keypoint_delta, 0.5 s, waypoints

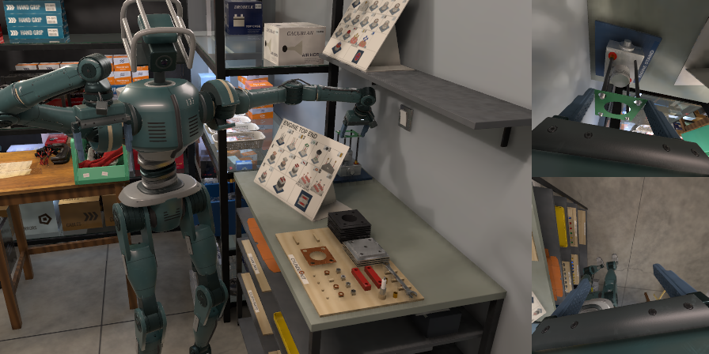R -401 424 1142, 0 100 0, -82 0 -58, 110. L 379 638 1958, -14 89 43, -96 -3 -26, 88. Base. Camera 842, 0 40 92, 100 -1 0

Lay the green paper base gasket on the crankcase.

L500568500506500502497498500 B500500500
